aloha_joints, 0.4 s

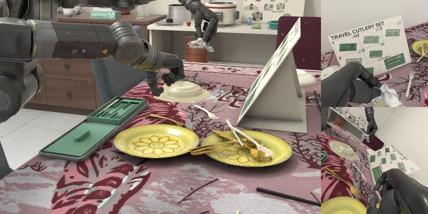R joints 73 80 -78 114 114 -30 -38, 460 -253 888, 21 27 -94, 58 74 34, 9, tips 18 30 106, 18 64 108, 7 44 74, -10 41 66, -22 39 60. L joints 85 47 -71 92 84 -58 36, 580 144 949, -12 -40 -91, -96 27 1, 0, tips 16 -39 126, 25 -49 125, 7 -48 126, -10 -43 56, -22 -42 51. Torso joints 228. Base. Camera 479 -1302 1197, -3 95 -32, 100 3 -1
[1.482, 0.822, -1.236, 1.604, 1.468, -1.014, 0.621, 0.00, 0.016, -0.039, 0.126, 0.025, -0.049, 0.125, 0.007, -0.048, 0.126, -0.010, -0.043, 0.056, -0.022, -0.042, 0.051, 1.280, 1.401, -1.359, 1.988, 1.992, -0.531, -0.668, 0.09, 0.018, 0.030, 0.106, 0.018, 0.064, 0.108, 0.007, 0.044, 0.074, -0.010, 0.041, 0.066, -0.022, 0.039, 0.060, 0.228, 0.000, 0.000, 0.000]

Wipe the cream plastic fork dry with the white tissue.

[1.501, 0.577, -1.393, 1.653, 0.983, -1.125, 1.285, 0.00, 0.016, -0.054, 0.121, 0.022, -0.042, 0.122, 0.006, -0.042, 0.123, -0.010, -0.043, 0.056, -0.021, -0.041, 0.051, 1.279, 1.401, -1.359, 1.988, 1.992, -0.530, -0.669, 0.09, 0.018, 0.030, 0.105, 0.018, 0.064, 0.108, 0.007, 0.044, 0.073, -0.010, 0.041, 0.066, -0.021, 0.039, 0.060, 0.228, 0.000, 0.000, 0.000]
